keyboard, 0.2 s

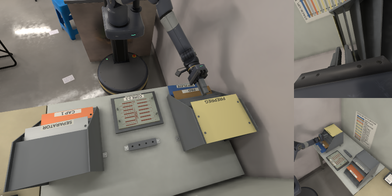R 315 559 324, 22 1 -97, 0 100 0, 12. Base. Camera 798, 7 89 45, 100 -8 0

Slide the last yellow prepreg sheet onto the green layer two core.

> d25 r3 s3
